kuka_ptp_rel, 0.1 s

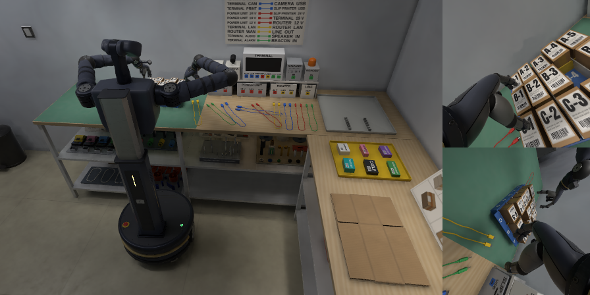R joints 109 71 -105 112 95 -50 -51, 541 -284 210, 49 -23 -84, 18 97 -16, 61, tips 15 9 125, 24 84 125, 6 85 125, -10 40 66, -22 40 59. L joints 101 23 -108 77 73 -54 53, 688 89 166, 1 3 -100, -98 17 -1, 87, tips 15 4 124, 24 -98 125, 6 -98 125, -10 -41 65, -22 -40 59. Torso joints 680. Base. Camera -1299 -551 1091, 78 4 -62, 3 -100 -3

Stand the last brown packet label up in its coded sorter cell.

R: PTP_REL {A1 0.22, A2 0.67, A3 0.21, A4 0.55, A5 0.12, A6 -0.41, A7 -0.08}
R: GRIP(61.1)
L: PTP_REL {A1 0.77, A2 3.33, A3 0.20, A4 2.84, A5 -0.02, A6 -0.49, A7 -0.87}
L: GRIP(86.9)
